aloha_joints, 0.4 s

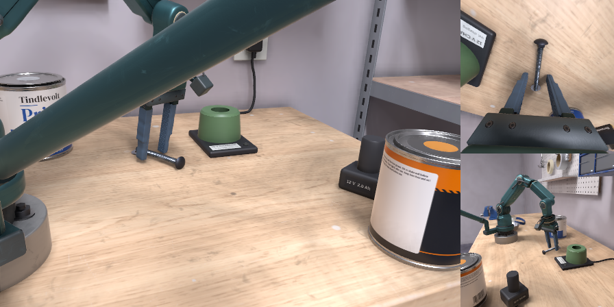R joints -8 42 87 15 50 -86, 332 56 19, 1 21 -98, -100 9 1, 39. Camera -159 -422 275, 79 50 -36, 55 -83 4
[-0.145, 0.731, 1.522, 0.268, 0.864, -1.509, 0.49]

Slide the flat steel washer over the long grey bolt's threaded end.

[-0.423, 0.801, 1.409, -0.142, 1.006, -0.979, 0.49]
